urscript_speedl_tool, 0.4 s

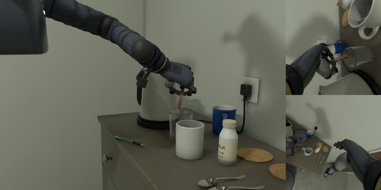R 61 -184 622, 0 100 0, 93 0 36, 96, tips 15 -12 123, 21 106 124, 4 106 125, -13 107 122, -28 104 102. L 138 179 916, 23 72 66, -94 0 33, 1, tips 18 -33 106, 19 -54 108, 7 -44 66, -10 -42 59, -21 -41 53. Camera 1277, 0 19 98, 100 0 0

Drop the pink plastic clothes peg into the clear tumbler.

speedl(in_tool([0.000, 0.000, 0.000, 0.00, 0.00, 0.00]), a=5) # right
rq_move(0) # right
set_thumb([0.000, 0.000, 0.000]) # right
set_index([0.000, 0.000, 0.000]) # right
set_middle([0.000, 0.000, 0.000]) # right
set_ring([0.000, 0.000, 0.000]) # right
set_little([0.000, 0.000, 0.000]) # right
speedl(in_tool([0.056, 0.005, 0.063, -0.01, 0.01, -0.01]), a=5) # left
rq_move(255) # left
set_thumb([0.000, 0.000, 0.000]) # left
set_index([0.000, 0.000, 0.000]) # left
set_middle([0.000, 0.000, 0.000]) # left
set_ring([0.000, 0.000, 0.000]) # left
set_little([0.000, 0.000, 0.000]) # left
